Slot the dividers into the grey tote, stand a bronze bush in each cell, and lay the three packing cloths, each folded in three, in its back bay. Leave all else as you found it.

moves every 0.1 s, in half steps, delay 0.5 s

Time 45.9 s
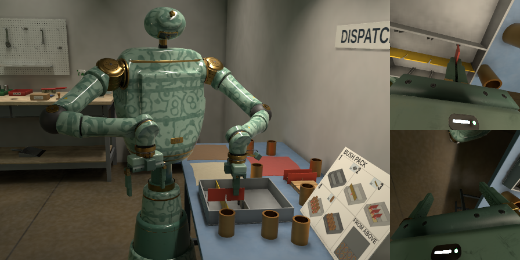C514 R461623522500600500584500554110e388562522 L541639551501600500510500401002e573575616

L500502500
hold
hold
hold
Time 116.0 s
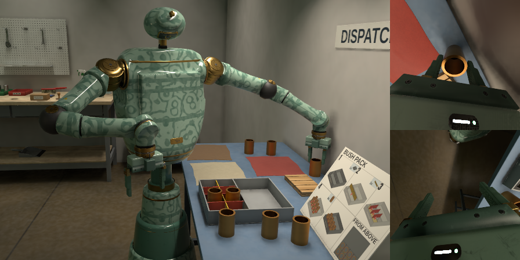C514 R461624522500600500584500554110e388562522 L654643657503600501577499437056e591555674

L464436483
L465440481
L468442483
L475454487
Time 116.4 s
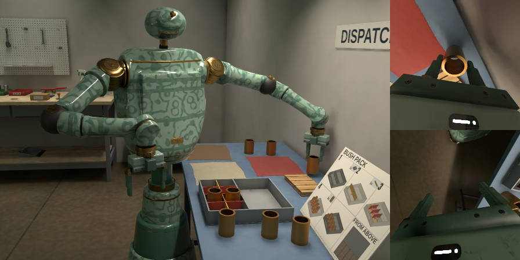C514 R461623522500600500584500554110e389562522 L650637656500600501576501435055e591550679

L484468492
L490482496
hold
hold
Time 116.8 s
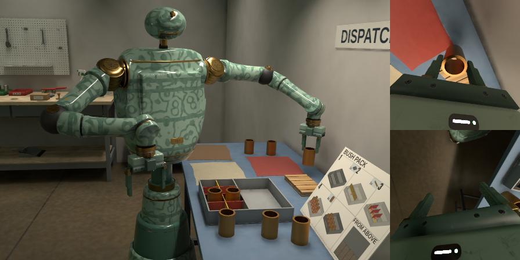C514 R461623522500600500584500554110e388562522 L642625652500600501576501435055e589539687

hold
hold
hold
L498492499
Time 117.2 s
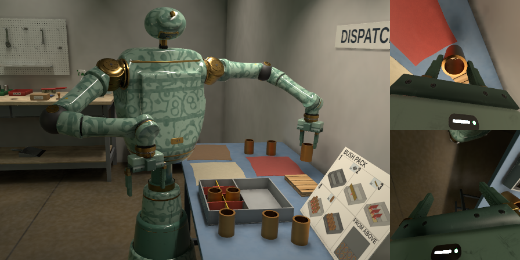C514 R461623522500600500584500554110e388562522 L640621651500600500576501435055e588534690

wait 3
L496490500
L492484498
L481480489
L469482481
L454484472
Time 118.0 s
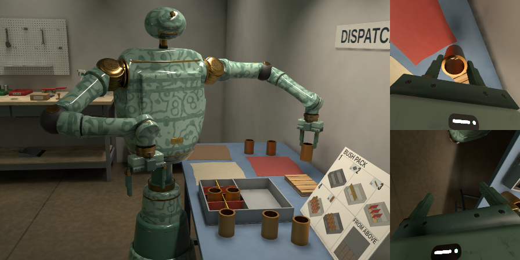C514 R461623522500600500584500554110e388562522 L640620651500600501576501435055e588534690

L444488466
L437492461
L433494459
L432494458
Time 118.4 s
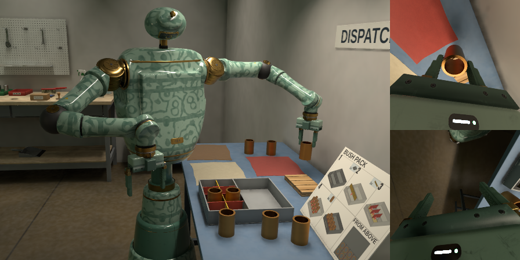C514 R461623522500600500584500554110e388562522 L637618649500600501576500435055e587533691

L431494456
L433494457
L433496457
L432496458
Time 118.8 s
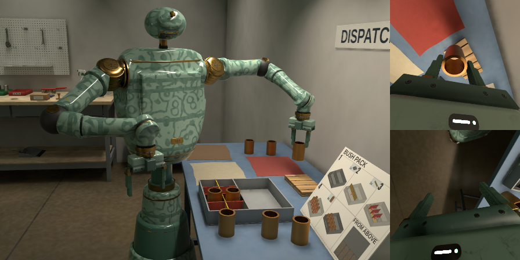C514 R461623522500600500584500554110e388562522 L625617642500600501576500436055e586529693

L432494458
L432494458
L432496458
L432496458
